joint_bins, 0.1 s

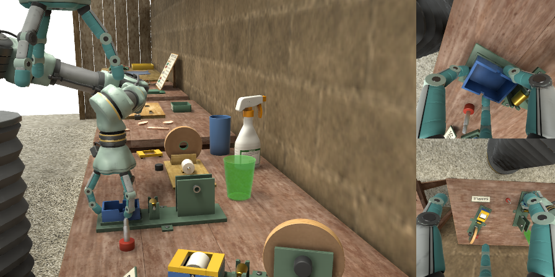R joints 116 24 -86 96 -109 127 121, 445 -78 374, 0 0 -100, 0 100 0, 142, tips 0 -82 147, 71 41 147, -71 41 147. L joints 63 49 -79 130 -149 115 128, 366 212 41, 1 1 -100, 4 100 1, 71, tips 0 45 146, 37 -20 147, -38 -21 147. Torso joints 426. Base. Camera 826 -623 420, -27 94 -23, 96 28 0

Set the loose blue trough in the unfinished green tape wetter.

128 128 128 128 128 128 128 255 128 128 128 128 128 128 128 128 128 129 128 128 128 129 129 128 139 128 130 128 130 127 128 126 127 128 128 128 128 128
